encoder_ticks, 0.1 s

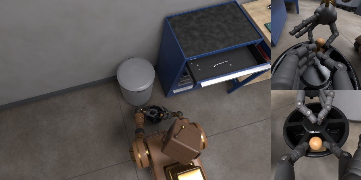R joints -16 11 89 62 -61 3, 391 -154 147, 30 68 -67, 91 -41 0, 33, tips 0 -27 145, 23 102 129, 0 25 146, -23 103 129. L joints 23 -10 33 -124 85 149, 430 -86 165, -29 -88 -37, -95 30 5, 0, tips 0 10 145, 23 -8 147, 0 -8 146, -23 -8 147. Torso joints 264. Camera 101 205 1975, 36 -7 -93, -27 -96 -3
1864,2175,3065,2753,1352,2085,33,0,-27,145,23,102,129,0,25,146,-23,103,129,2307,1932,2425,640,3012,3749,0,0,10,145,23,-8,147,0,-8,146,-23,-8,147,264

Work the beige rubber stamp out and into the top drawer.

1866,2173,3065,2751,1350,2087,25,0,-22,145,23,102,129,0,21,146,-23,102,129,2310,1934,2407,634,3004,3746,0,0,10,145,23,-8,147,0,-8,147,-23,-12,149,264
